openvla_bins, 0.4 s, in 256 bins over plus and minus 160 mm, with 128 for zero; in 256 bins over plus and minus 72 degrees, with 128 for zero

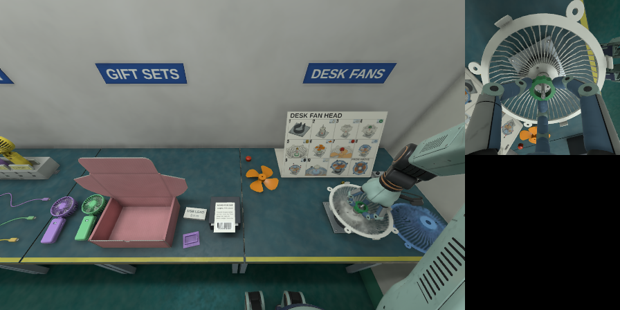R 466 186 616, 0 67 74, -83 41 -37, 36, tips 0 -27 145, 23 13 145, -22 13 145. Base. Camera 708, 0 -67 -74

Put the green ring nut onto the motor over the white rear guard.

128 133 134 128 128 128 39 128 128 128 128 128 128 128 128 128 128 128 128
